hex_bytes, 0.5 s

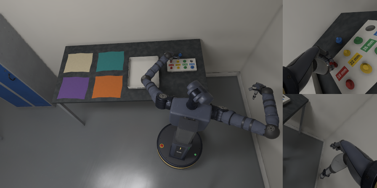R 798 1508 757, 0 100 0, 27 0 96, 96, tips 15 -12 123, 21 106 124, 4 106 125, -13 107 122, -28 104 102. L 155 1668 1257, 0 100 1, -29 1 -96, 5, tips 16 -36 124, 24 -57 125, 5 -54 125, -10 -42 56, -22 -42 51. Base. Camera 1734, -8 88 46, 100 9 0

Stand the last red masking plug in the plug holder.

8008008008008008000008008008008008008008008008008008008008008008008027FF89F800800800FFF800800800800800800800800800800800800800800800800800800
